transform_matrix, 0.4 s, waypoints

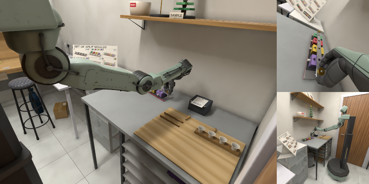R 829 -108 74, 0 0 -100, 65 76 0, 33, tips 20 29 149, 31 81 150, 8 82 150, -13 49 79. Base. Camera -121 -475 594, 73 49 -48, 57 -82 3
matrix: -0.757 0.654 0.000 0.829 0.654 0.757 0.003 -0.108 0.002 0.002 -1.000 0.074; gripper: 0.033; thumb: 0.020 0.029 0.149; index: 0.031 0.081 0.150; middle: 0.008 0.082 0.150; ring: -0.013 0.049 0.079
base: 0.000 0.000 0.000

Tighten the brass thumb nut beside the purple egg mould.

matrix: -0.682 0.731 -0.001 0.828 0.731 0.682 0.004 -0.107 0.003 0.002 -1.000 0.073; gripper: 0.018; thumb: 0.019 0.034 0.149; index: 0.031 0.072 0.150; middle: 0.009 0.072 0.150
